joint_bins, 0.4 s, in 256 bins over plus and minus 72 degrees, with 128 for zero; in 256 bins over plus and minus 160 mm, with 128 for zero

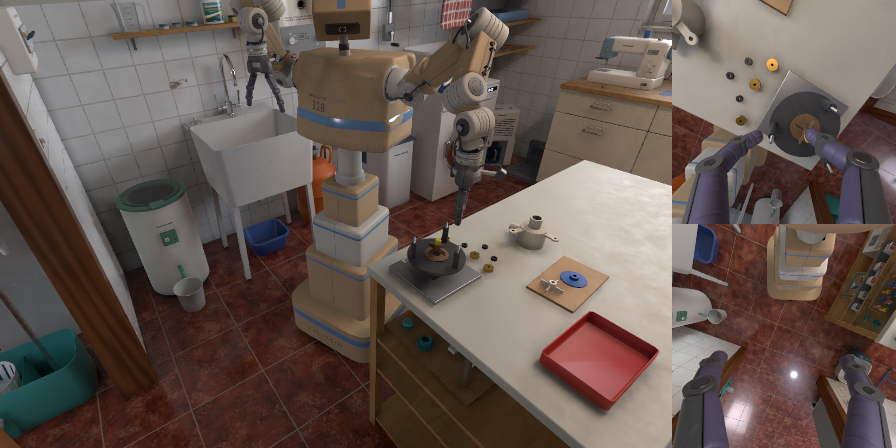R joints 147 0 -108 82 -84 58 75, 337 -83 385, 0 0 -100, 0 100 0, 126, tips 0 -74 146, 0 74 147. L joints -22 133 -11 96 -46 35 -53, 315 572 184, -1 0 -100, 98 21 -1, 48, tips 0 33 146, 0 -32 146. Torso joints 516. Base. Camera 1150 822 702, -66 -52 -55, -60 80 -5

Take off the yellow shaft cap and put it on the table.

128 128 128 128 128 128 128 255 128 128 128 128 128 128 105 133 143 120 137 127 126 97 128 128 128 128 128 128 128 128 128 128
